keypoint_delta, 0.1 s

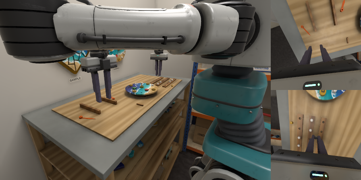R 182 254 1054, 0 100 1, -84 -1 55, 14. L -136 213 499, 0 100 0, 68 0 73, 37. Base. Camera 334, -1 35 94, 100 2 0

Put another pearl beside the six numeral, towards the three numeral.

R488497446487500507510500492 L500500500 B500500500
